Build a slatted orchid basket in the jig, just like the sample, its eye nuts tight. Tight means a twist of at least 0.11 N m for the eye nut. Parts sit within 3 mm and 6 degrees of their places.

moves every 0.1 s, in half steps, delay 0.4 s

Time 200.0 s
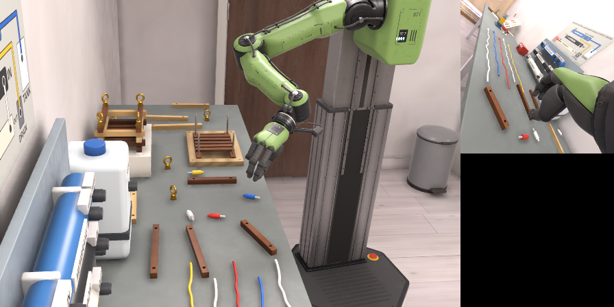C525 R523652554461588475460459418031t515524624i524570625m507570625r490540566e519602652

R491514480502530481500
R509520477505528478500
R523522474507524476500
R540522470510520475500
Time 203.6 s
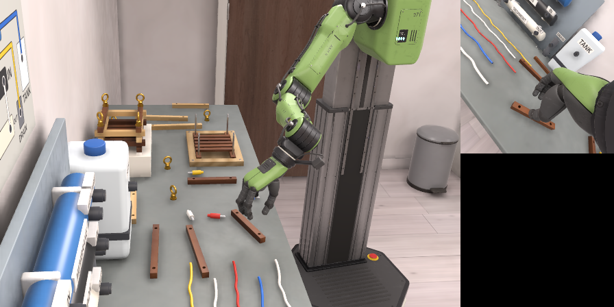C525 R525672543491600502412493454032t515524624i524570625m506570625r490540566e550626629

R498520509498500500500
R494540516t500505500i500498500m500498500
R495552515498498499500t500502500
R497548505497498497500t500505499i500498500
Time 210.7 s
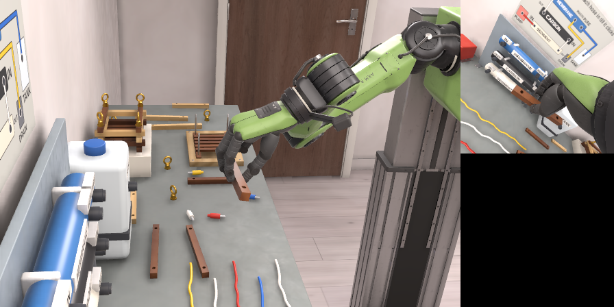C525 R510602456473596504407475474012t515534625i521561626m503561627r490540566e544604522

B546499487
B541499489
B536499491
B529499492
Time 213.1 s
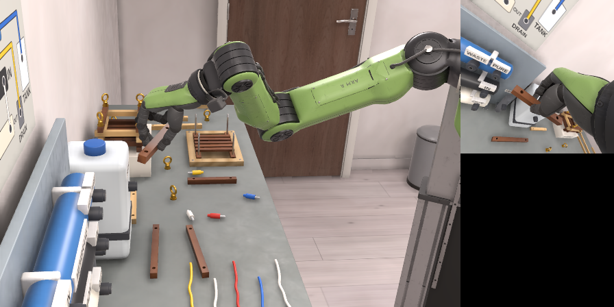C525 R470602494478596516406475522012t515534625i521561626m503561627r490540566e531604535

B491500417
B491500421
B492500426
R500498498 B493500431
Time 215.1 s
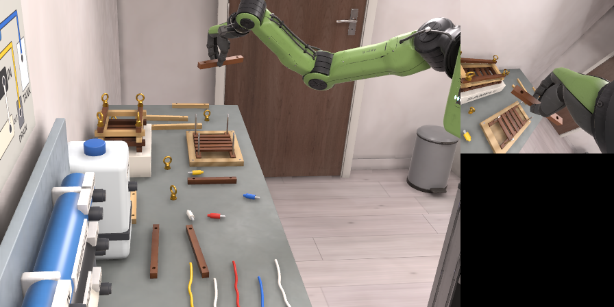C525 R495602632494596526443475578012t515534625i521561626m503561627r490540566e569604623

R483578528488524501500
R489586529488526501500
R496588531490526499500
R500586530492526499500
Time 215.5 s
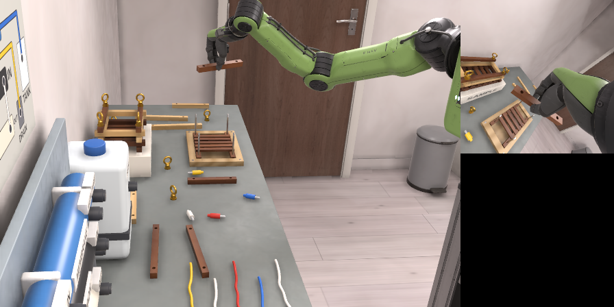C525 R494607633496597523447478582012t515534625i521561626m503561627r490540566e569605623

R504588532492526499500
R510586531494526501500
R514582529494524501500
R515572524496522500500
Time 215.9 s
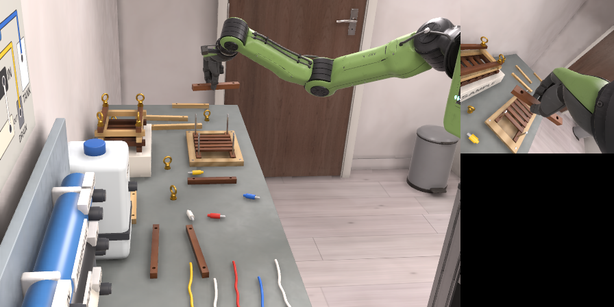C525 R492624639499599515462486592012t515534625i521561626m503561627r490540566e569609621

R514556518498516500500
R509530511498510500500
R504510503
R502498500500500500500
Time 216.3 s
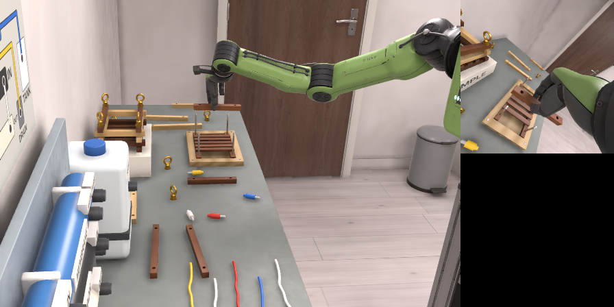C525 R493643646502600510480491598012t515534625i521561626m503561627r490540566e571612620

R502498498
R500500498
R495514493498496498500
R490528487494494497500
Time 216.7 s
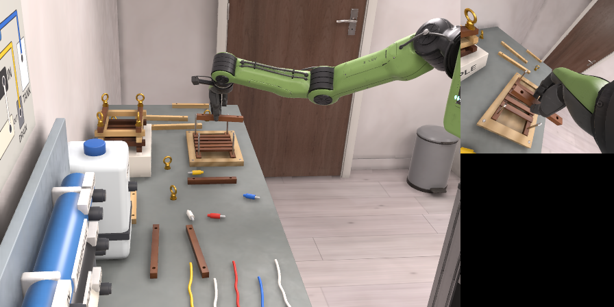C525 R495651648503600508489493599012t515534625i521561626m503561627r490540566e571613619

R490532485494494497500
R490526487496496498500
R495516493496498500500
R498506496
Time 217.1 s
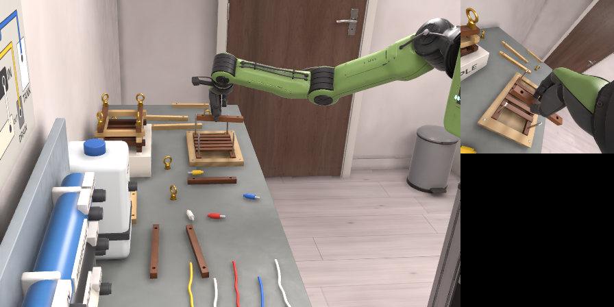C525 R495652648503600507487493599012t515534625i521561626m503561627r490540566e571614618

R500502498
hold
R500500498
hold
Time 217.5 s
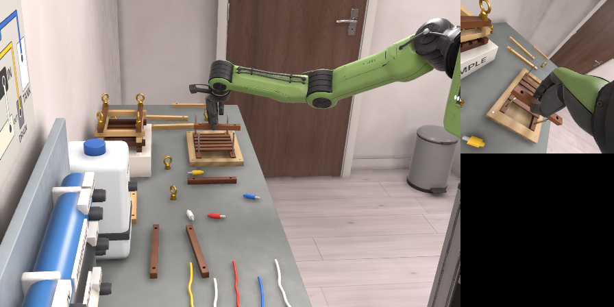C525 R493657645505600503484497599012t515534625i521561626m503561627r490540566e570615615

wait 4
R502500500
hold
hold
hold
R500504502500498498500
R500508504500496498500
R500512502
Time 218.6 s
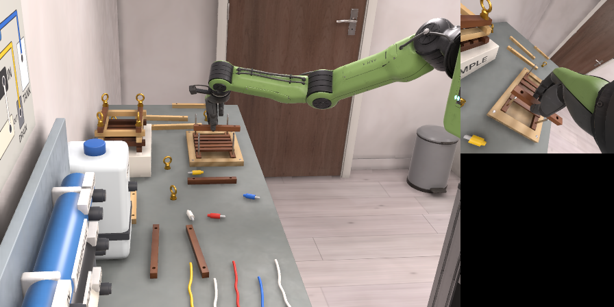C525 R493658645504600503484498599012t515534625i521561626m503561627r490540566e570615615

R500512500
R502512500
R502512500
R500508500
hold
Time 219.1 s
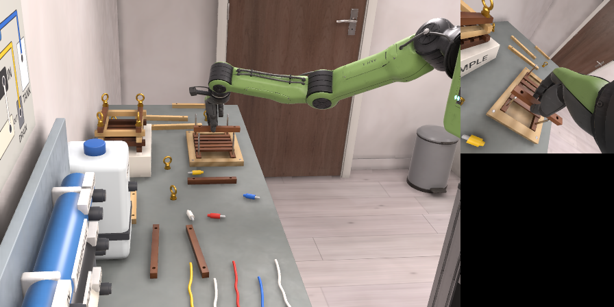C525 R493659645505600503483498598012t515534625i521561626m503561627r490540566e570615615

R500498500
hold
hold
hold
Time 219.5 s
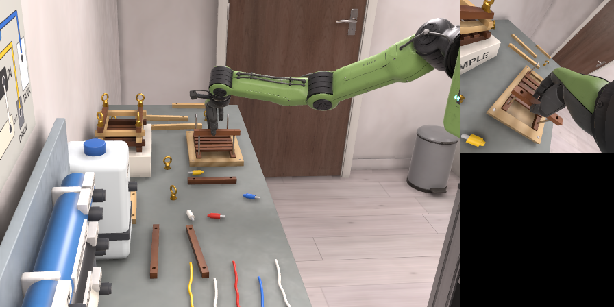C525 R493662645505600503482498598012t515534625i521561626m503561627r490540566e570616615

R500516498498500500500
R500532498498500502500
R500544500498500502500
R500546502496500502500
R500548500
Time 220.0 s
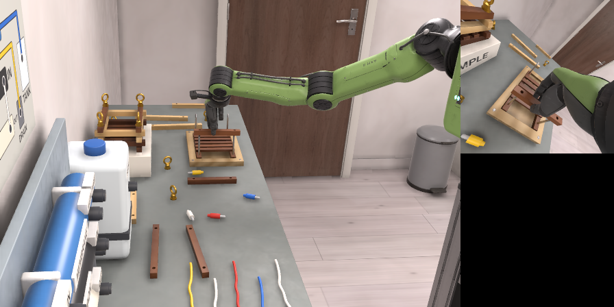C525 R493662646505600503482498598012t515534625i521561626m503561627r490540566e570616615

R502546500496500502500
R502538500
R500528500498500502500
R500514498
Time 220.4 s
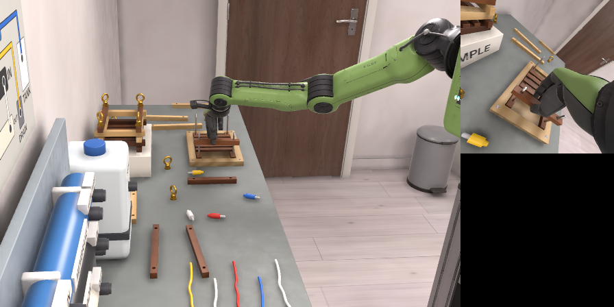C525 R493671646504600501483500598012t515534625i521561626m503561627r490540566e570618613

R500504500
Rt499502499i501496499m501497498
R500500500t499503499i501497500
Rt499503499i501498500
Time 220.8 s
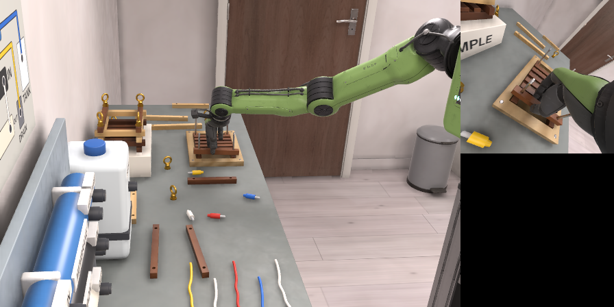C525 R493679646503600499482502598012t516534625i521561626m504561627r490540566e570619611

R500498498t500502500i499500500m500499500
R500496498t500501500i499501500m499501501
R500494498t500499500i499503500m499503501
R500490500t500497500i499504500m499504500
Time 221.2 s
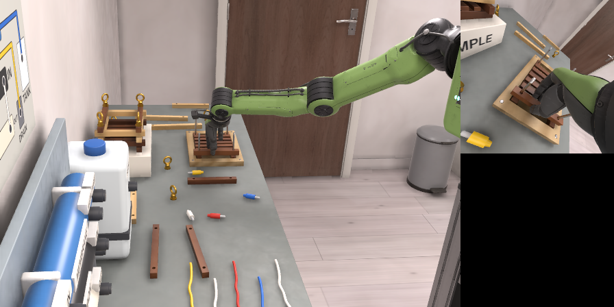C525 R493679646502600499482502598013t515533625i522561626m504560626r490540566e570619611

R500478500502500498500t500496500i499504500m499504500
R500460500504500498500t500491499i501508499m501508499
R498434500504502498500t500493499i503505499m502506499
R500414498506504497500m503504499
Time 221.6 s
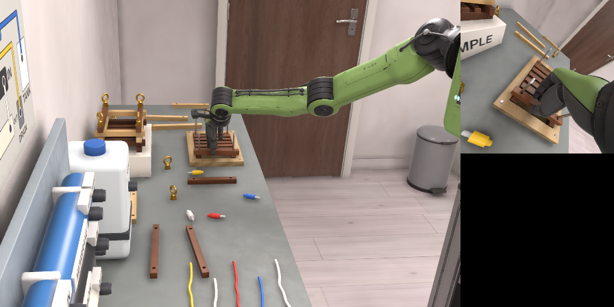C525 R493678645503600499482502598016t515532625i521563626m503563627r490540566e570619611

R505404491506504499500t500499500
R514410480508504501500i501500500
R531432460511506505500
R551458441511508511500
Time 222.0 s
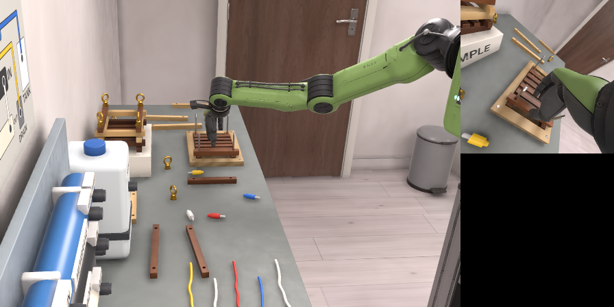C525 R493668646504600501483499599032t515524624i522570625m505570626r490540566e570618613

R559480438511508511500
R556492449507506509500
R535498470503504506500
hold
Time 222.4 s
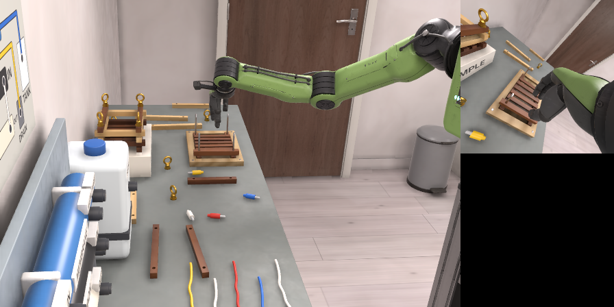C525 R497651640501600508487492599032t515523624i523570625m506571626r490540566e572616618

R500502498
hold
R500500498
B503500511
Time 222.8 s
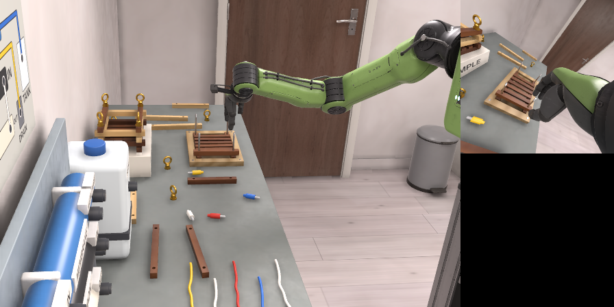C525 R507649631495599514492486599032t515523624i524570625m506571626r490540566e581621622

R500500500500500500500 B508500528
R498502496 B512500543
R495502492 B512501545
B510500536
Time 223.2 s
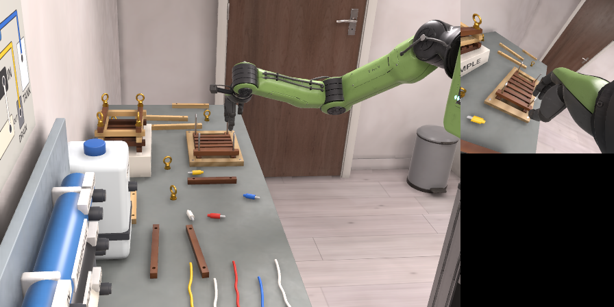C525 R506649631495599513492487599032t515523624i524570625m506571626r490540566e580621621

B505500517
R506496508
hold
R500500502
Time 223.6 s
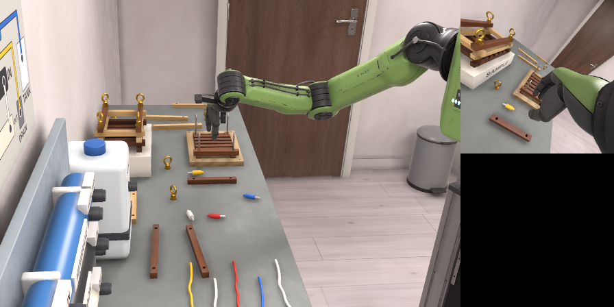C525 R493650609494599512480487597032t515523624i524570625m506571626r490540566e569622611

hold
hold
hold
hold
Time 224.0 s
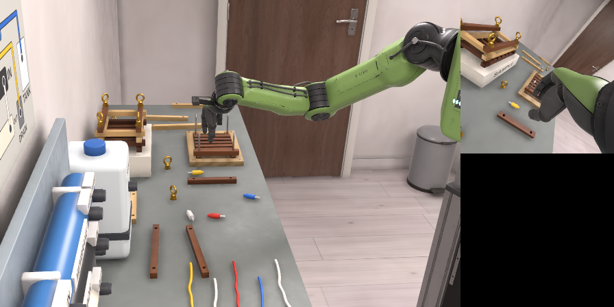C525 R492649608494599512479487597032t515523624i524570625m506571626r490540566e566621607

hold
hold
hold
R500524500498502498500t500503499i500499500m500498499
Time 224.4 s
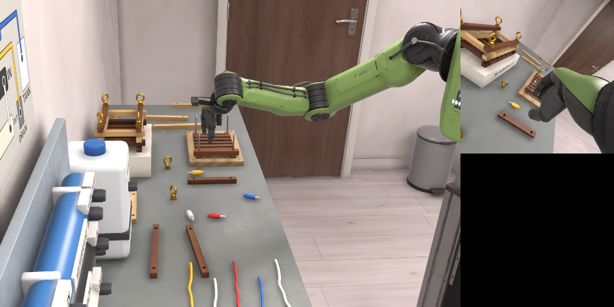C525 R492649607494599512479487597032t515523624i524570625m506571626r490540566e566621607

R500552502494506496500t500508499i500497500m500496499r500500499
R500576502492508494500t500502500i500499500m500498500r500501500
R498588502492508494500t500506499i500497499m500497499r500500499
R500594502490506494500t500497500i500501500m500501500r500500501
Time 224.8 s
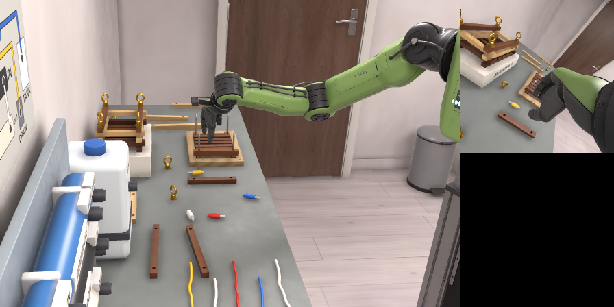C525 R491649607494599512479487597032t515523624i524570625m506571626r490540566e566621607

R500592500490506496500i500501500
R500578500492502498500t500496501
R500564500494500500500
R502548500
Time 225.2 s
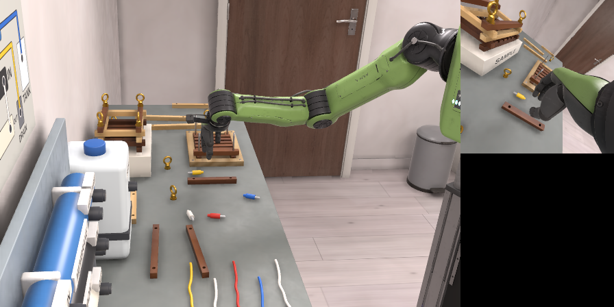C525 R491666608499600507484493598023t515529624i524567625m506567625r490540565e567625603

R502534500498500502500
R500516500
hold
hold
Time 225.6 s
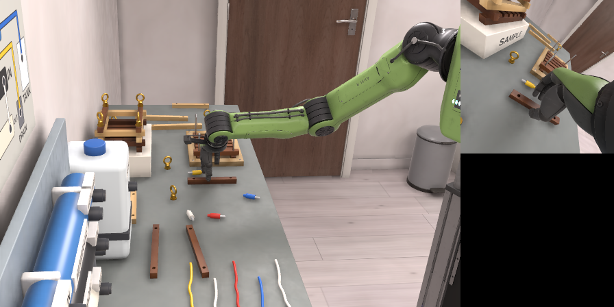C525 R492682608501600501485499599028t515525624i524569625m506569625r490540566e568629599

R500500500500500500500
R500500500
Rt500506500i498497500m498497500
hold
Rt500506500m498497500
Rt501506500i500497500m499497500
Ri500497500m500497500
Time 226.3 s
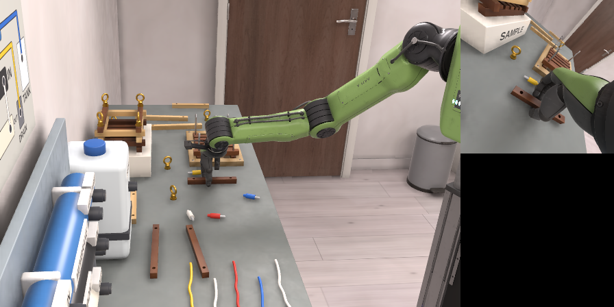C525 R492685608500600500485500599028t515525624i524569625m506569625r490540566e568630598

Ri500497500m500497500
Ri499497500m500497500
Rt500503499
Rt500504499i499497500m500497500
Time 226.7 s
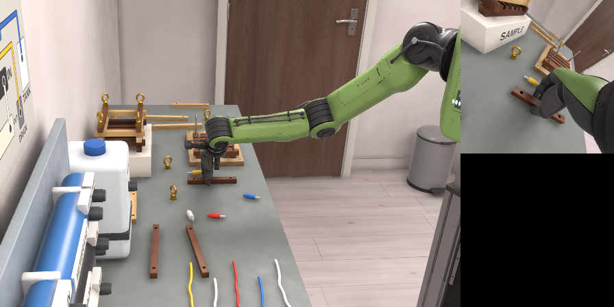C525 R492685608500600500485500599017t515533624i522565625m504565625r490540566e568630598

Rt500505498m501497500
Rt500506498i500497500
Rt499507498i501497500m501497500
Rt499508498
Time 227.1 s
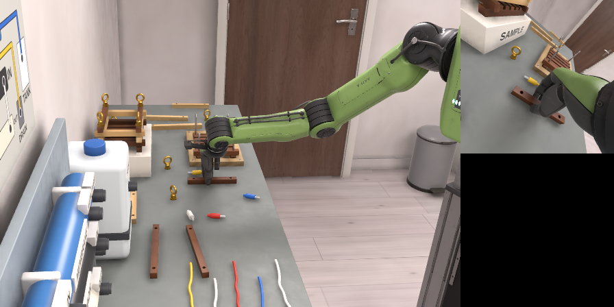C525 R492685608500600500485500599013t516534625i521563625m504562625r490540566e568630598

hold
hold
hold
hold
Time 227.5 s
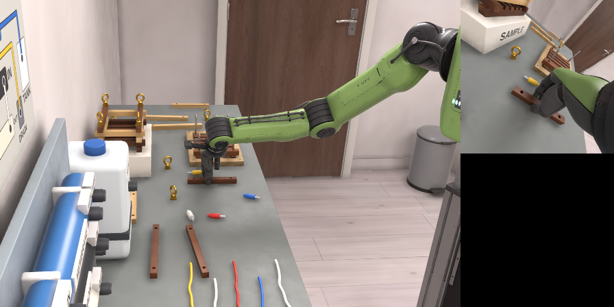C525 R492685608500600500485500599012t515535624i521562626m505562627r490540566e568630598

hold
R500482498502500500500
R498460498504500500500
R496438502506500500500
R494426504506502498500
R490416512506506498500
R488416520506510500500
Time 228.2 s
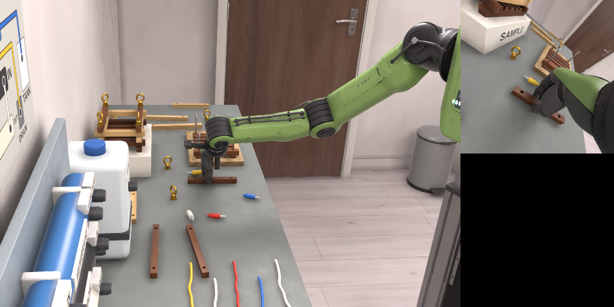C525 R492684608500600501485499599012t515535624i522563627m505563627r490540566e568630598

R484420534504512500500
R482430546502516500500
R482440548502516502500
R486452542500514502500
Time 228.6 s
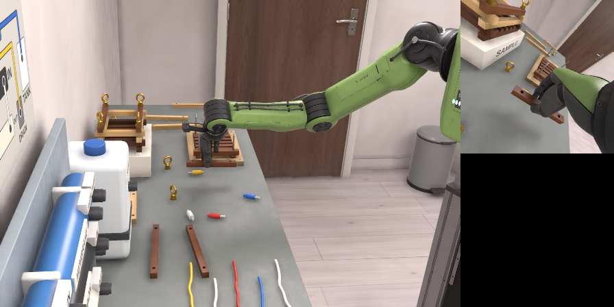C525 R490669609501600505487496599012t515536624i522563627m505563627r490540566e566626601

R494472526500510500500
hold
hold
hold
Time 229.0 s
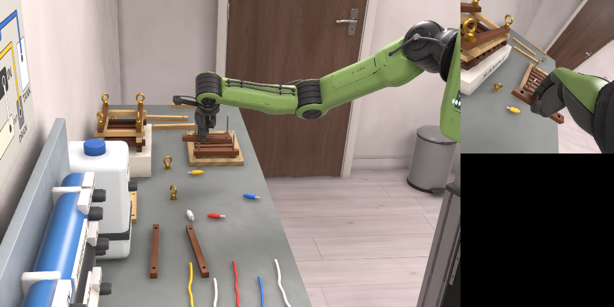C525 R486654617500600507498493600012t515536624i522563627m505563627r490540566e559617603

B499500502
B496500508
R500498500 B492500518
B487500528
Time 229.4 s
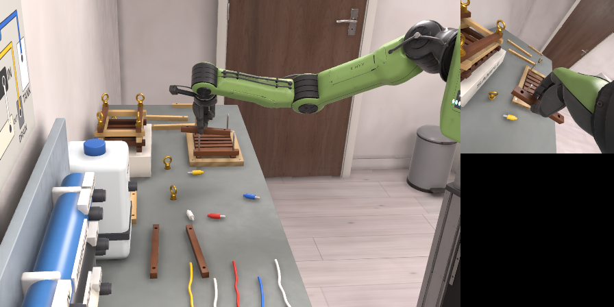C525 R485651621501600506502494600012t515536624i522563627m505563627r490540566e558615603

R502498498 B483499537
R502498496 B479499545
B475499552
B472499559
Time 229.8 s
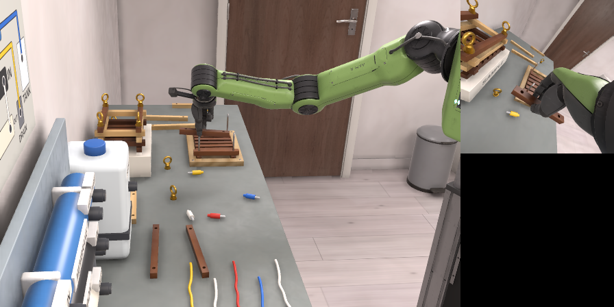C525 R484651616500600506498494600012t515536624i522563627m505563627r490540566e558615602

R500500500500498502500 B469498567
B467498573
B465498576
R503498499500500500500 B463497579
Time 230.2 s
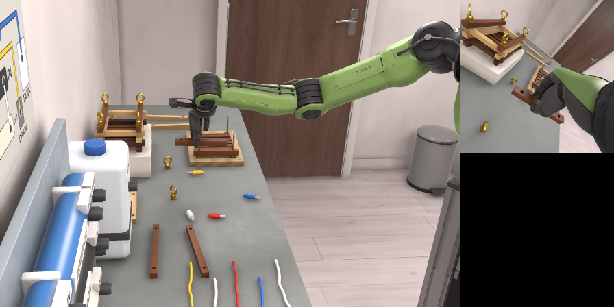C525 R483651596499600506485494599012t515536624i522563627m505563627r490540566e558615593

B462497583
B461497583
B462497582
B462497582
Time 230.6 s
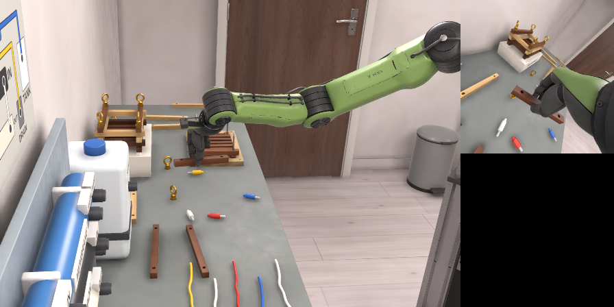C525 R487651566497600506463493593012t515536624i522563627m505563627r490540566e560615580

B463497580
B465497576
B467497571
B469498565
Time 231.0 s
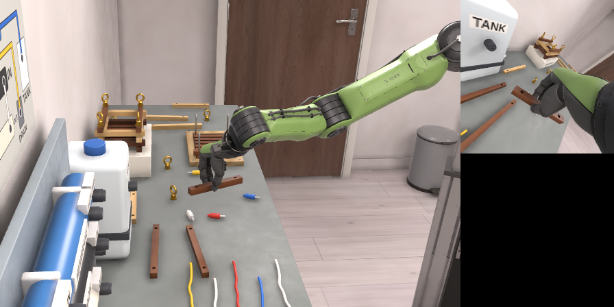C525 R499650533496600505441493581012t515536624i522563627m505563627r490540566e566615565

B472498558
R498500501 B476498552
B479498545
R499500498 B483499535
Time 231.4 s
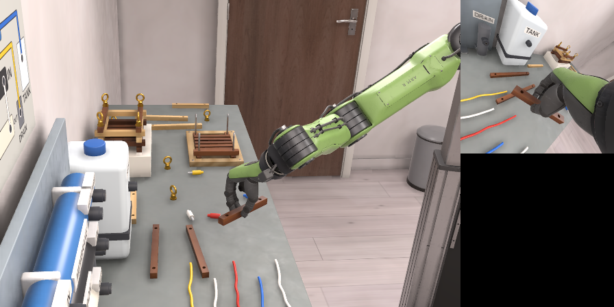C525 R516650507495600504425493566012t515536624i522563627m505563627r490540566e575615552

R497500499 B488499526
B492499518
B496499510
R500500500500502500500 B495499504
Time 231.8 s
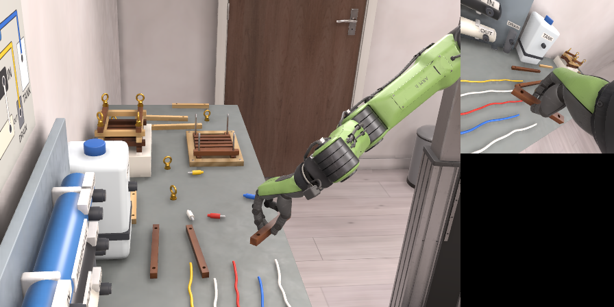C525 R531650492494600503416493554012t515536624i522563627m505563627r490540566e583615545

B486499502
B473499501
B461499497
B452500494
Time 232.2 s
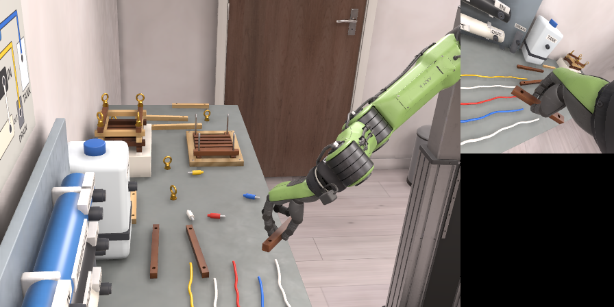C525 R535650489494600503414493550012t515536624i522563627m505563627r490540566e585615544

B444500494
B437500495
B433500496
B433501495
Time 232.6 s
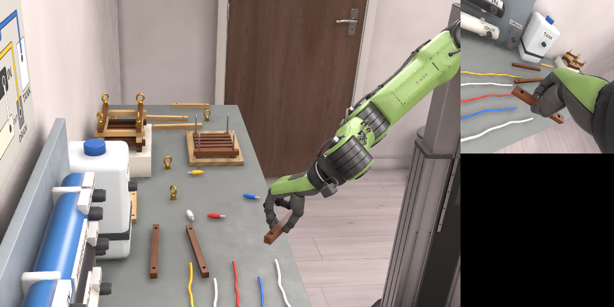C525 R535651499494600503414493550012t515536624i522563627m505563627r490540566e586615552

B436501495
B440501497
B446501499
B454501499
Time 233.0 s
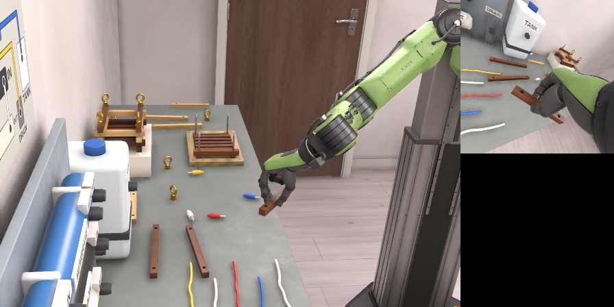C525 R534651526494600503414493550012t515536624i522563627m505563627r490540566e584615578

B464501500
B477501500
B489501501
B499501498
